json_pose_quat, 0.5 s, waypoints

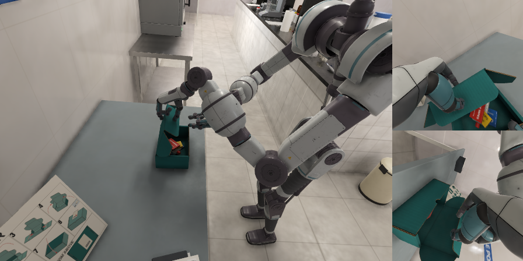R 575 -49 951, 98 -2 -22, 2 100 0, 23, tips 21 27 153, 22 88 155, 8 54 93. L 690 -4 1001, 5 0 -100, -100 3 -5, 22, tips 21 -28 153, 22 -88 154, 9 -54 93. Base. Camera 637 792 1575, -8 -77 -63, -100 4 8
{"right": {"position": [0.575, -0.049, 0.951], "rotation": [0.626, 0.009, 0.780, -0.005], "gripper": 0.023, "thumb": [0.021, 0.027, 0.153], "index": [0.022, 0.088, 0.155], "middle": [0.008, 0.054, 0.093]}, "left": {"position": [0.690, -0.004, 1.001], "rotation": [0.017, -0.698, 0.716, -0.018], "gripper": 0.022, "thumb": [0.021, -0.028, 0.153], "index": [0.022, -0.088, 0.154], "middle": [0.009, -0.054, 0.093]}, "base": [0.000, 0.000, 0.000]}

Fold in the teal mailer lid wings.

{"right": {"position": [0.580, -0.065, 0.952], "rotation": [0.609, -0.021, 0.793, 0.013], "gripper": 0.021, "thumb": [0.021, 0.028, 0.153], "index": [0.022, 0.087, 0.155]}, "left": {"position": [0.691, -0.004, 1.028], "rotation": [0.018, -0.695, 0.719, -0.017], "gripper": 0.021, "thumb": [0.021, -0.030, 0.153], "index": [0.021, -0.088, 0.154], "middle": [0.008, -0.055, 0.092]}}
